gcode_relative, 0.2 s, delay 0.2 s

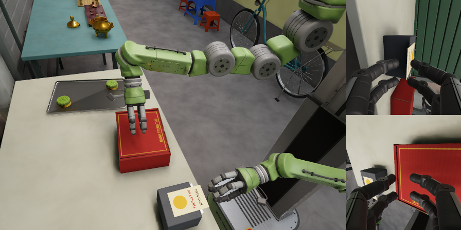R 672 -231 155, 9 53 -84, -13 -83 -54, 23, tips 18 -19 147, 18 19 147, -18 19 147, -18 -19 147. L 504 49 76, 96 -10 -26, 26 -3 97, 18, tips 19 19 145, 18 -15 144, -18 -16 144, -18 15 144. Base. Camera 809 258 722, -35 -63 -69, -91 41 9

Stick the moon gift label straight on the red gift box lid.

T1 G91 G1 X0.0 Y0.0 Z0.0 A0.0 B0.0 C0.0 S22.7
T2 G91 G1 X3.9 Y-0.5 Z0.5 A0.0 B0.0 C0.0 S29.2
